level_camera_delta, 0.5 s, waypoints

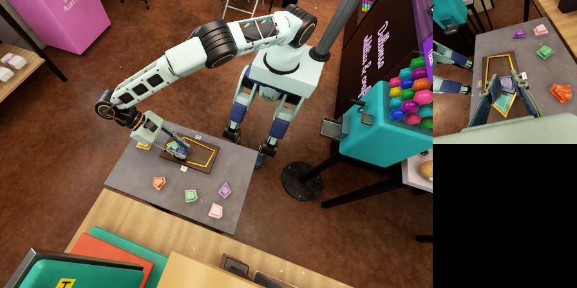R -115 682 310, 68 71 -19, -28 0 -96, 33. Base. Camera 745, 2 90 44, 100 -2 0

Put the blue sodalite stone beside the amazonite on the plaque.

R501504500500500500495 B500500500
